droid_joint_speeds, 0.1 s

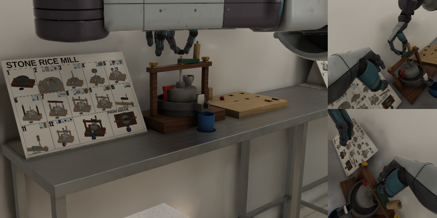R joints 110 39 -73 110 65 -71 37, 737 -3 274, 3 3 -100, 82 57 4, 13, tips 22 40 153, 34 72 155, 9 74 154. L joints 113 76 -82 137 50 -45 55, 634 190 305, 35 -24 -91, -84 36 -41, 40, tips 22 -28 153, 34 -89 155, 9 -88 154. Torso joints 432. Base. Camera -373 957 419, 76 -60 -25, -62 -78 0

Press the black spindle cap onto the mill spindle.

[-0.02, 0.01, 0.00, 0.00, -0.01, 0.02, -0.01, 1.00, 0.000, 0.000, 0.000, 0.000, 0.000, 0.000, 0.000, 0.000, 0.000, 0.00, 0.00, 0.00, 0.00, 0.00, 0.00, 0.00, 0.66, 0.000, 0.000, 0.000, 0.000, 0.000, 0.000, 0.000, 0.000, 0.000, 0.000, 0.000, 0.000, 0.00]
